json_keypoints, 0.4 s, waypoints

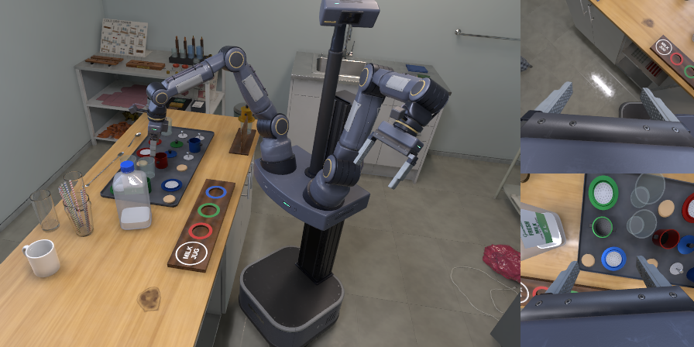R 541 -347 219, 13 -8 -99, -51 -86 1, 92. L 274 458 470, 56 -4 -83, -8 -100 0, 110. Base. Camera 1010 888 992, -52 -63 -57, -80 60 6
{"right": {"points": [526.0, -336.6, 338.1, 570.1, -298.5, 219.2, 512.7, -394.7, 219.8]}, "left": {"points": [207.1, 462.9, 569.3, 268.7, 393.0, 469.5, 279.2, 522.6, 470.0]}, "base": [0.0, 0.0, 0.000]}

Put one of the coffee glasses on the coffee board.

{"right": {"points": [541.0, -460.2, 250.0, 567.5, -410.9, 130.0, 514.6, -509.6, 130.0]}, "left": {"points": [206.8, 462.4, 569.5, 268.4, 392.5, 469.8, 278.9, 522.0, 470.2]}}
